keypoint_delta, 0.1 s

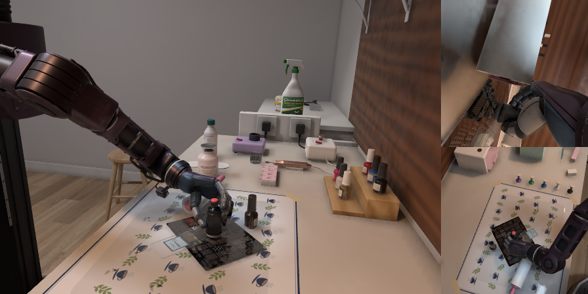R -2 327 584, 27 53 -80, 96 -7 27, 27, tips 13 16 105, 18 56 105, 4 57 105, -11 55 103, -23 53 92. Camera 1109, 1 28 96, 100 -3 0

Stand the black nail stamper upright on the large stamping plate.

R500500500514498504487500496t500504499i500498500m500498500r500498499l500500500
